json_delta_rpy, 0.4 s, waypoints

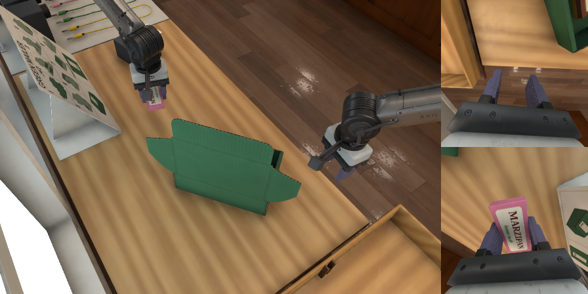R 49 -258 116, 0 0 -100, 77 -63 1, 47. L 3 279 162, 0 0 -100, -48 -88 -1, 46. Base. Camera 551 313 858, -50 -33 -80, -57 82 2

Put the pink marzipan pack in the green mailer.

{"right": {"position": {"x": 18.2, "y": 145.7, "z": -0.3}, "rotation": {"roll": 0.1, "pitch": 0.1, "yaw": 26.8}, "grip": 0.44}, "left": {"position": {"x": -0.1, "y": 0.8, "z": 0.4}}, "base": {"forward": -0.1, "left": -0.1, "turn_left": 0.0}}
